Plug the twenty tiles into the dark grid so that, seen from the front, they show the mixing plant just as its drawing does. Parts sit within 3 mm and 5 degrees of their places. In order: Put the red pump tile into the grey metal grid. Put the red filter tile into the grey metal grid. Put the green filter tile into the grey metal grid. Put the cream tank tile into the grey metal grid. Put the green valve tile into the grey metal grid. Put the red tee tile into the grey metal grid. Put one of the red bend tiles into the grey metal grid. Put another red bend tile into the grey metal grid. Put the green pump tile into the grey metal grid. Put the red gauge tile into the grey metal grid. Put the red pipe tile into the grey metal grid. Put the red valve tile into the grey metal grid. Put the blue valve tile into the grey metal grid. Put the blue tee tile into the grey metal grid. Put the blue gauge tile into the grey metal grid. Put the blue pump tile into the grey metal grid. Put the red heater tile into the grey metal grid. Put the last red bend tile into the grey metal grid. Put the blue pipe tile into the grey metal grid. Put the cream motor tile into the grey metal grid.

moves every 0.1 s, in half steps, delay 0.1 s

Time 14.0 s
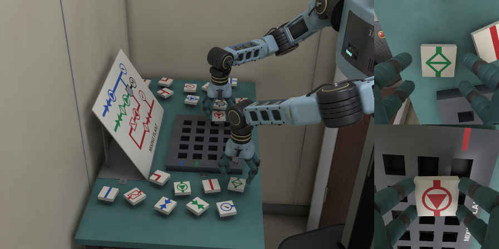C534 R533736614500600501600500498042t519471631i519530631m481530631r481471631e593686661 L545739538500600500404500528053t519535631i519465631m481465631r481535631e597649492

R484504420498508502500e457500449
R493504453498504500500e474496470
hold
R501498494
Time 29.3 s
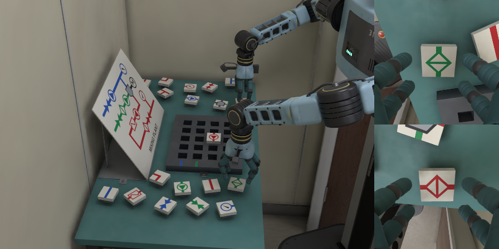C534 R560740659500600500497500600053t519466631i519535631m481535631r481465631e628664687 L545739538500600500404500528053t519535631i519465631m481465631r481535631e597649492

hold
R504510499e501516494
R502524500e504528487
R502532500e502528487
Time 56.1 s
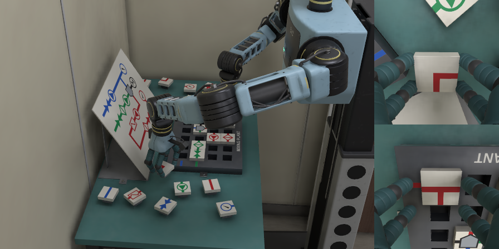C534 R542741624500600500495500400052t519466631i519535631m481535631r481467631e590679683 L489739549500600500439500421043t518529631i519470631m481470631r481530631e527649492

R409482617500396500500 L557484534500616500500
R402490625500376500500 L558490535499628498500e494482513
R401494631500366500500 L560492534499632498500
R401496631501364502500 L560494534499634498500
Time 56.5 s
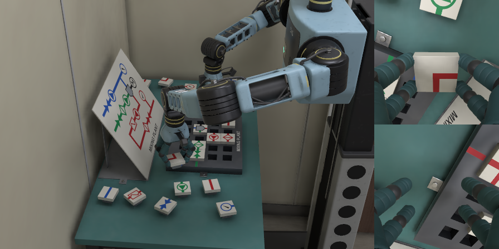C534 R527738643501600500547499412053t519466631i519535631m481535631r481465631e586668690 L498736555499600500403499474042t518529630i519470631m481470631r481529631e526647492

R403496630501362502500 L560496534500636500500
R403496630501364502500 L560498534500636500500
R403496630501362502500 L560500534500634500500
R403498630502362503500 L560500534500632500500
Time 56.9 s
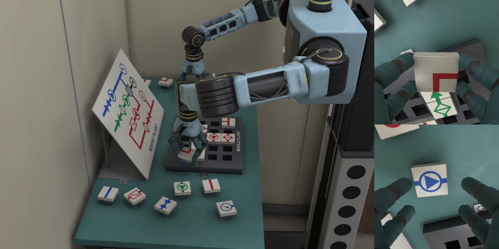C534 R510737666501600499597499474053t519466631i519535631m481535631r481465631e580664691 L508735561499600500415499552042t518529630i519470631m481470631r481529631e525645495

R405500626502362503500 L560500534499626498500
R410502619502364503500 L560500534499612498500
R419504606504366502500 L559502532500594500500e494494534
R438510583504386502500 L557504529502568499500e495496535
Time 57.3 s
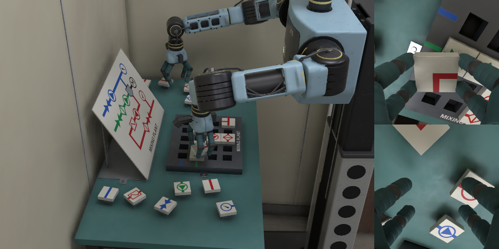C534 R493737689501600498585500553053t519466631i519535631m481535631r481465631e568667686 L518735568500600500474500597042t518529630i519470631m481470631r481529631e524644500

R456516559504412502500 L550506526502546499500
R476512530505448501500 L536506518
R491506512 L518502508500510500500
hold
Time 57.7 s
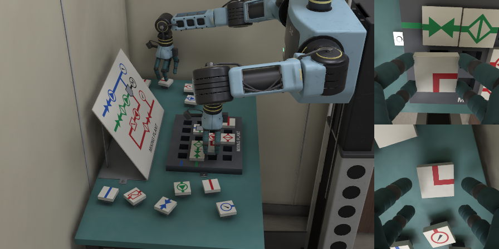C534 R484739701500600499544501590053t519466631i519535631m481535631r481465631e555666678 L527736572500600500507500600042t518529630i519470631m481470631r481529631e523643506

R502500496503498501500
R502500496
hold
L502500499
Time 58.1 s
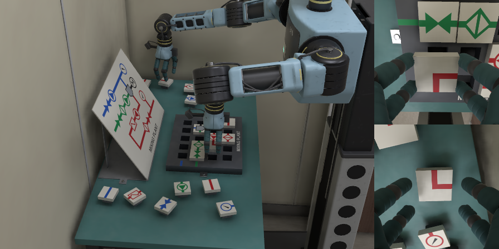C534 R483740702500600500541500591053t519466631i519535631m481535631r481465631e554666677 L527736573500600500508500600042t518529630i519470631m481470631r481529631e523643506

R502504496 L502508499
R501516495500498500500 L501522502
R500528493 L499534503
R500534496 L500536500
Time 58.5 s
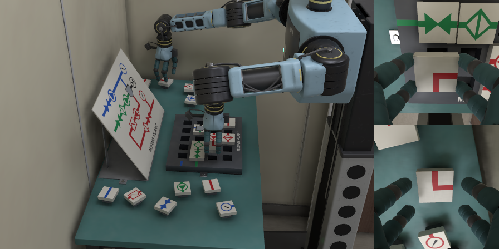C534 R483742701500600500540500592053t519466631i519535631m481535631r481465631e553667676 L527739573500600500508500600042t518529630i519470631m481470631r481529631e523646507

R501530497 L502534499
R503522498 L502532499
R504514495 L501528497
hold
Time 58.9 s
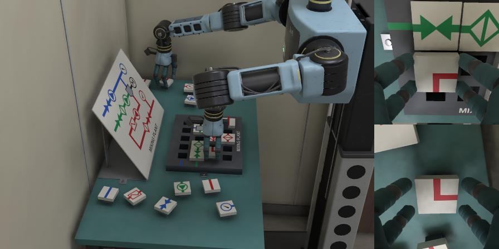C534 R483747701500600500540500592053t519466631i519535631m481535631r481465631e550668673 L527744573500600500508500600042t518529630i519470631m481470631r481529631e524648508

hold
L502502499
Lt500485497
hold
R503498498
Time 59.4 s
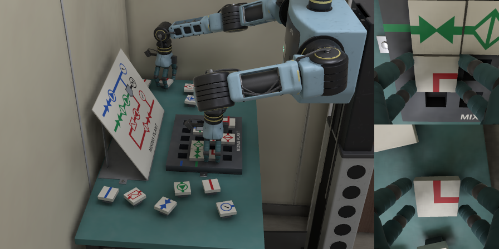C534 R483748701500600500540500592053t519466631i519535631m481535631r481465631e550668672 L527746573500600500508500600043t518529631i519470631m481470631r481529631e524650509

hold
Rt500505500i500495500m500495500r500505500 Lt500492498i500513497m500513497r500488497
L502498499t500500499i500501500m500499500r500499500
R502488496m500495500r500505500 L502496499t500502500i500498500m500498500r500502500
R503468493t500500501i500495500m500495500r500505500 Lt500504500i500496500m500496500r500504500
R512446477t500502500i500496500m500496500 L501486497t500504500m500497500r500504500
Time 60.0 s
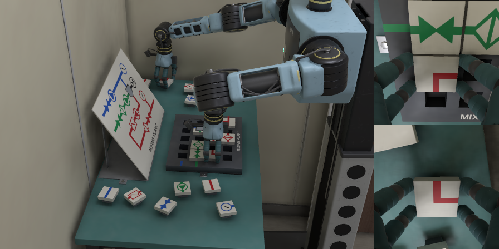C534 R483748701500600500540500592046t519469631i519532631m481532631r481469631e550668672 L527746573500600500508500600046t518530630i519468631m481468631r481530631e524650509

R527432447500498500500t500509498i500487497m500487497r500513497 L499470494t500503500i500497500
R545438411500496500500t500516496i500479494m500478494r500523494 L494460482500502500500
R559454376498494501500t500517495i500475492m500475492r500526492 L485460467500506500500i500499500
R568474357497492499500t500516496 L477468453500516500500
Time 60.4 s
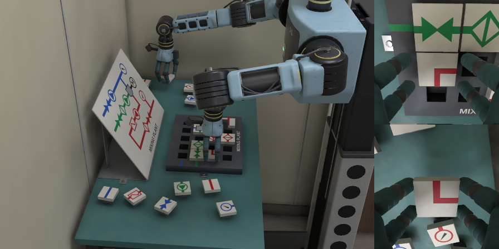C534 R485738694500600501539499592043t519470631i519530631m481530631r481470631e560667682 L526742573500600500508500600052t518534631i519465631m481466631r481534631e524647507

R572488348496490498500 L470478446500528500500r500501500
R571496346498488497500 L468486442500544500500
R571500346496488498500 L467490441500558500500t500501500
R571500346497488499500e512524493 L467494441500572500500
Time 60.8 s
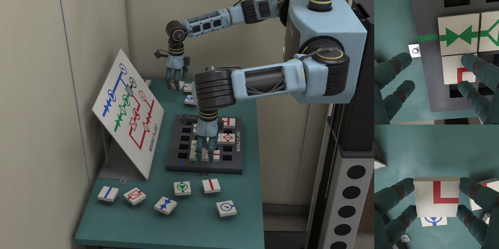C534 R498735666499600502533499594043t519471630i519530631m481530631r481471631e571666687 L521738563500600500527500596053t518534631i519465631m481465631r481534631e524642497

R573500345496486498500 L466496439500580500500
R571500346498486497500 L468498438498586501500
R571500346499488498500 L468498438498586501500
R570498347499488498500 L467500441500586500500
